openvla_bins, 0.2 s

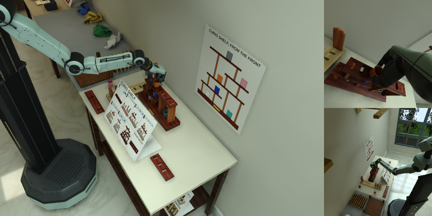R -33 -166 1682, -3 70 71, 91 -29 31, 19, tips 20 30 148, 20 81 150, 8 54 76, -14 52 68. Base. Camera 2111, 4 -70 -72

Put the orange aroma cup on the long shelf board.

128 130 130 128 128 128 7 128 128 128 128 128 128 128 128 128 128 128 128 128 128 128
